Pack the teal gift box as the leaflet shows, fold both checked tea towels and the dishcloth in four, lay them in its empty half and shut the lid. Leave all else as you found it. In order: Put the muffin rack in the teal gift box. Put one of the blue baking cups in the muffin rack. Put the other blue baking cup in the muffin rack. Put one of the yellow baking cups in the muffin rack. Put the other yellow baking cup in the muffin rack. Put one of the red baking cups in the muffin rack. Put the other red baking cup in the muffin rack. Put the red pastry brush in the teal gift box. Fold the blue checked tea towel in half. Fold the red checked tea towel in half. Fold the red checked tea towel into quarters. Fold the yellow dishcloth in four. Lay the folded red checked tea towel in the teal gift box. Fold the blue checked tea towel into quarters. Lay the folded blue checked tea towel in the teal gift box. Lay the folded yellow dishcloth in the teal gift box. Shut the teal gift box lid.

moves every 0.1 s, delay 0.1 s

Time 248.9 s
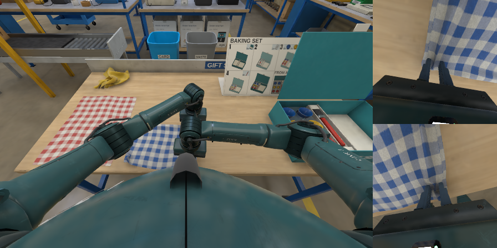C551 R501641307501600500600499493019e575583298 L505640347501600500400501507019e448585297 E500552

R497503500 L495504500
R497503500500500500495 L495505500499500501496
R497504501 L495504500499500501500
R497504500499500500496 L495504500500500501496
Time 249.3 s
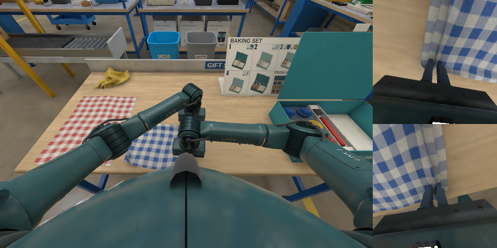C551 R500641307500600501600500493010e575583298 L503640347501600500400501508011e447585297 E500552

R497503500 L495505501
L496505501499499500495
hold
R499504500
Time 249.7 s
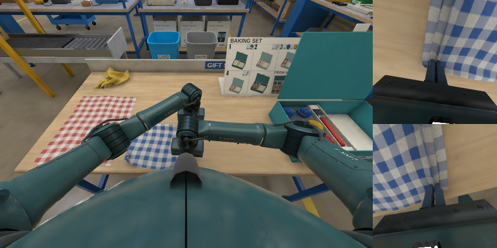C551 R499641307500600500600500493004e573583298 L503640347501600500400501507002e446585297 E500552

hold
hold
R500503500
hold
R500504500
L497504500
hold
L497505500
hold
hold
hold
hold
hold
hold
hold
R500503500
hold
R500504500
hold
hold
hold
hold
hold
hold
hold
hold
hold
hold
hold
hold
hold
hold
hold
R500503500
hold
R500504500
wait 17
R500499500 L497501500
R500494500 L497496500
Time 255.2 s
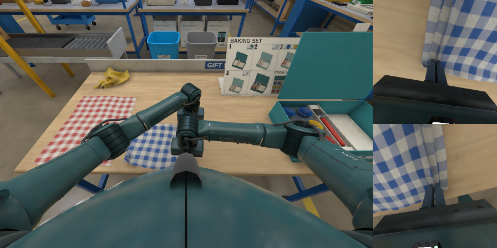C551 R499641307500600500600500493004e573583298 L502640347501600500400501507002e446586297 E500552

R500488500500500500495 L499490500
R500484500 L501484500
R500482500 L500483500
R500482500 L500484501
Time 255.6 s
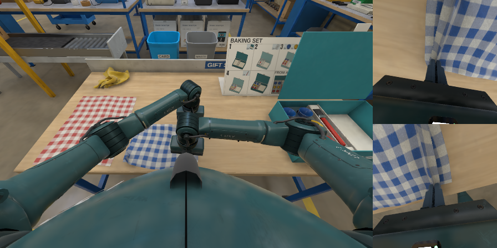C551 R499635307500600500600500493002e574580300 L502635347501600500400501507002e445584298 E500552

R500486499500500500500 L500487500
R500491500 L501491500
R500496500 L500495500
hold
